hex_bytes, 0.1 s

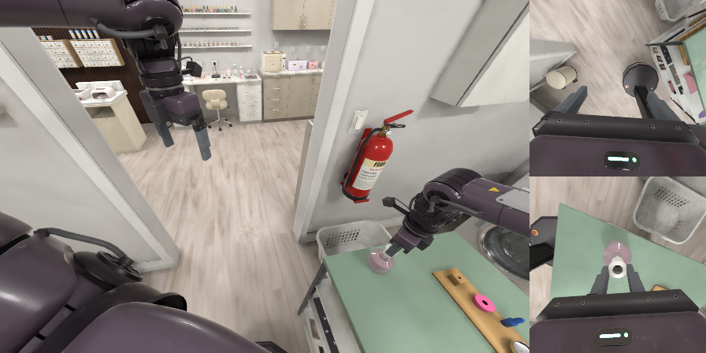R 411 545 270, 0 100 2, 80 -1 60, 32. L -184 222 354, 0 100 0, 88 0 -47, 110. Base. Camera 1533, 0 66 75, 100 0 0

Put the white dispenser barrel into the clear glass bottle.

80E7FC81F800800800C96800800800800800800000800800800
